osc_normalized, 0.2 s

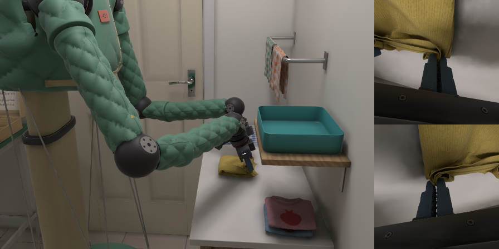R 689 -40 823, 35 18 -92, -15 98 14, 4. L 691 82 822, 31 -33 -89, 29 93 -24, 3. Base. Camera 585 -1347 1477, -10 93 -34, 99 10 -2

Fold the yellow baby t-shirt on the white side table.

[-0.069, 0.004, 0.112, 0.000, 0.000, 0.000, 0.97, -0.074, 0.001, 0.110, 0.000, 0.000, 0.000, 0.98, 0.000, 0.000, 0.000]
